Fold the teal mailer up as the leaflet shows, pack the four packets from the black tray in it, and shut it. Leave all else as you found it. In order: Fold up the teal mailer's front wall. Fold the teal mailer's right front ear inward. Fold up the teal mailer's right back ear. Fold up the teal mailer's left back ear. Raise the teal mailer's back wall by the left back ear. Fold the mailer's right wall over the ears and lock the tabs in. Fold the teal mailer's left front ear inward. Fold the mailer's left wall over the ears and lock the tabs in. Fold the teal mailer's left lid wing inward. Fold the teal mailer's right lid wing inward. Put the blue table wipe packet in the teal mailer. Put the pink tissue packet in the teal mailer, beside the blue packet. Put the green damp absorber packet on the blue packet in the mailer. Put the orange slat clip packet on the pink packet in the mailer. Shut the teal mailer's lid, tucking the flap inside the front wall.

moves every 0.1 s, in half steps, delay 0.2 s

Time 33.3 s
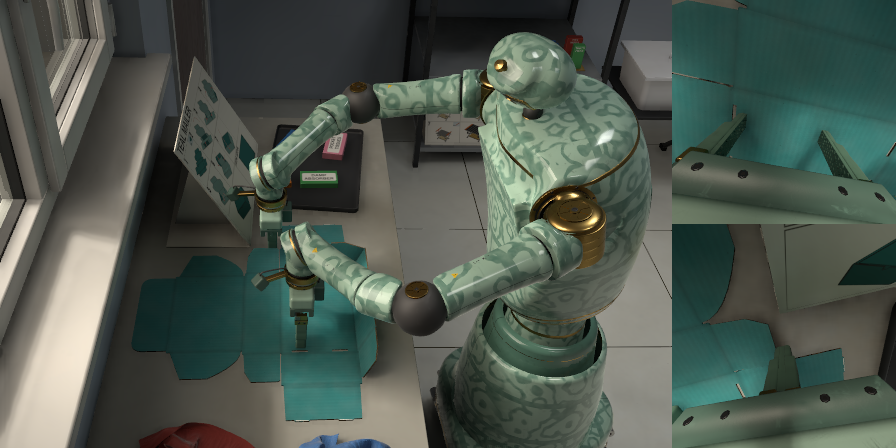C539 R472800602500600507495493600000e520734650 L492805542499600500495500600099e542737491

R499466457469500499500
R501478448463500498500
R501492442459500497500
R503500443459500497500
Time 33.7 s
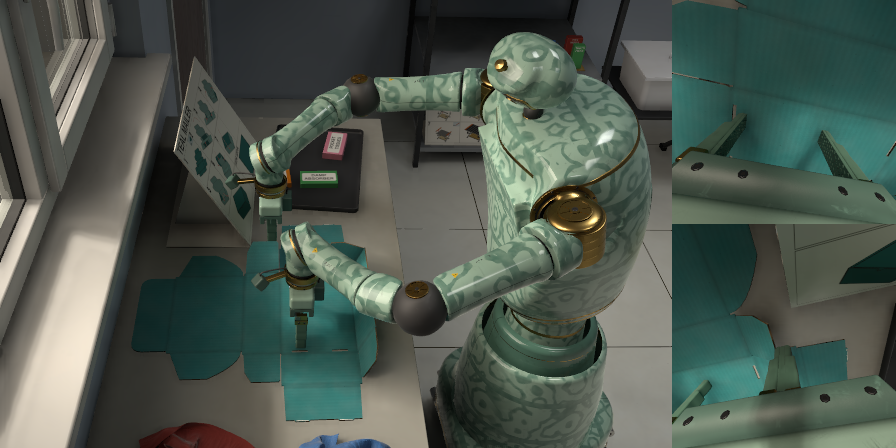C539 R472791597500600493495507600000e520731654 L492805542499600500495500600099e542737491

R501500439463500498500
R503502432469500499500
R503514429480500499500
R503528438489500499500
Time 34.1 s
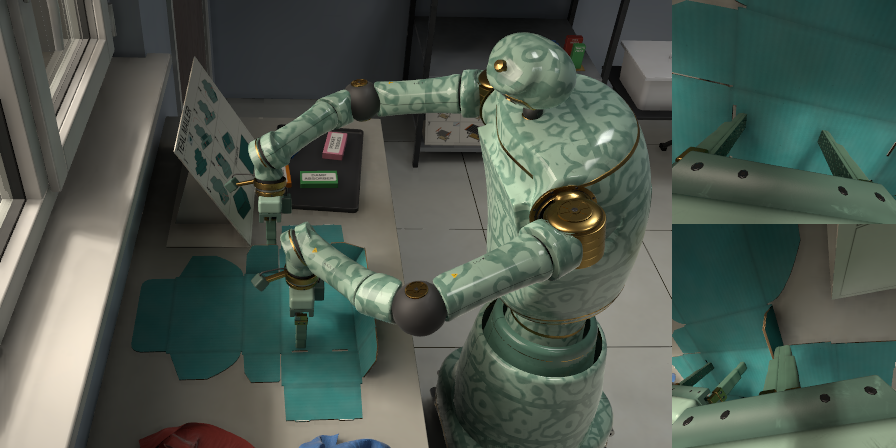C539 R473790585502594467495533594000e521737656 L492805542499600500495500600099e542737491

R504536451
R502540466
R501536477
R502526487503502500500
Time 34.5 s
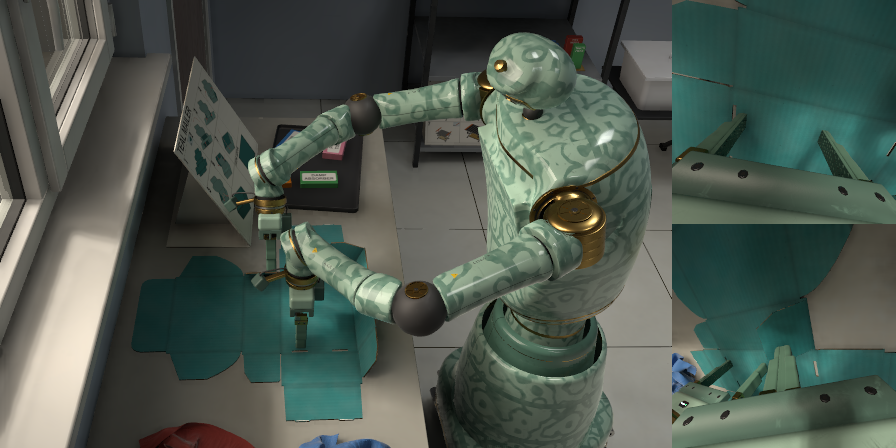C539 R474794573503590457495543590000e522742648 L492805542499600500495500600099e542737491

R513490496508500500500
R525456501513500502528 L504516499
R544446503518500502500 L504484496
R559456506524500500540 L503450486501502499460
